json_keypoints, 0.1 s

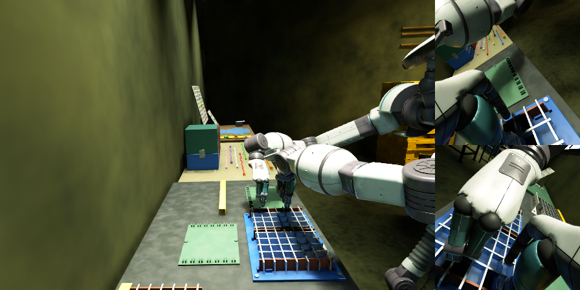R 732 -22 88, 2 7 -100, 8 99 7, 12, tips 22 35 153, 23 81 154, 9 53 85. L 638 -12 87, 1 -6 -100, -5 100 -6, 14, tips 22 -33 153, 23 -82 154, 9 -53 85. Base. Camera 869 1078 558, 3 -98 -20, -100 -3 -4
{"right": {"points": [729.6, -30.0, 207.8, 730.3, -37.6, 87.0, 732.7, -6.3, 89.1], "thumb": [21.7, 35.2, 153.0], "index": [23.3, 81.2, 154.5], "middle": [8.6, 53.0, 85.1]}, "left": {"points": [637.0, -4.2, 206.5, 637.2, 5.4, 85.7, 638.9, -28.5, 87.8], "thumb": [21.5, -33.4, 152.9], "index": [22.9, -82.3, 154.3], "middle": [8.9, -53.2, 85.5]}, "base": [0.0, 0.0, 0.000]}

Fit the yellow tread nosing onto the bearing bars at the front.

{"right": {"points": [747.0, -60.3, 211.9, 742.6, -73.3, 91.0, 751.2, -34.6, 93.0], "thumb": [21.7, 29.9, 153.6], "index": [22.7, 86.6, 155.0], "middle": [8.6, 53.1, 88.1]}, "left": {"points": [662.5, -15.7, 211.6, 659.1, -1.5, 90.8, 667.0, -40.6, 92.6], "thumb": [21.8, -29.9, 153.5], "index": [22.1, -86.0, 155.2], "middle": [8.9, -53.2, 88.4]}, "base": [-0.1, 0.1, 0.000]}
